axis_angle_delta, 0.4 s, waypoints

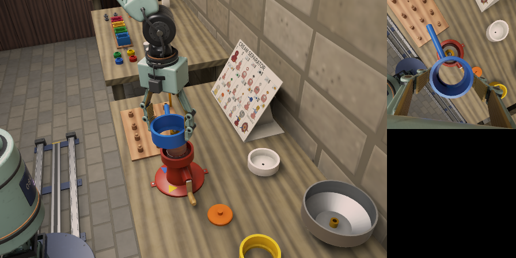R 633 -115 283, 0 -1 -100, 76 -65 0, 118. Camera 487 -977 974, 20 76 -62, 96 -28 -4

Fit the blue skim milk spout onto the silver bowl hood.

position: 1.8 3.7 0.3; rotation: 0.02 0.00 1.00 31.4; gripper: 11.4
